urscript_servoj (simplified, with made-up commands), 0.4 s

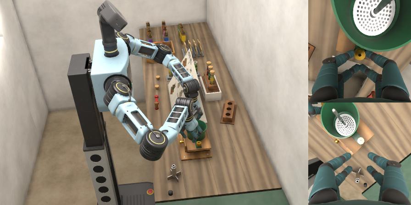R joints 57 63 -77 129 -116 75 -70, 383 -171 987, 14 15 -98, 72 -69 0, 36, tips 18 -26 131, 19 26 131, -19 26 131, -19 -26 131. L joints 58 25 -86 94 -120 83 -91, 419 53 899, 0 0 -100, -94 -33 0, 19, tips 19 18 130, 19 -17 131, -19 -6 127, -19 6 128. Torso joints 820. Base. Camera 211 -1458 2175, 1 80 -60, 99 -7 -8
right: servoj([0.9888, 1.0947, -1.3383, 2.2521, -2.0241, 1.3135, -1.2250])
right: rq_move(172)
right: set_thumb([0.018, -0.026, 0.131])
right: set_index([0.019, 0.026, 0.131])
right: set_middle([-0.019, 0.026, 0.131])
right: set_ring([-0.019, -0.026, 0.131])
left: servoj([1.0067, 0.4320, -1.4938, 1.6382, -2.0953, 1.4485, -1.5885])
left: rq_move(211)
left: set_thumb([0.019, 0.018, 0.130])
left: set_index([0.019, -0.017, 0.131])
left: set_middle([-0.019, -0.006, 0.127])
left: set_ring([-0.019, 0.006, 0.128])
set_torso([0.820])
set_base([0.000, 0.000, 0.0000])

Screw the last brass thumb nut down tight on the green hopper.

right: servoj([0.9890, 1.0937, -1.3385, 2.2517, -2.0245, 1.3141, -1.2246])
right: rq_move(173)
left: servoj([1.0473, 0.4319, -1.5345, 1.6256, -2.0688, 1.4210, -1.8832])
left: rq_move(247)
left: set_thumb([0.019, 0.007, 0.126])
left: set_index([0.019, 0.000, 0.124])
left: set_middle([-0.019, 0.003, 0.124])
left: set_ring([-0.019, -0.002, 0.123])
set_base([0.000, 0.000, 0.0004])
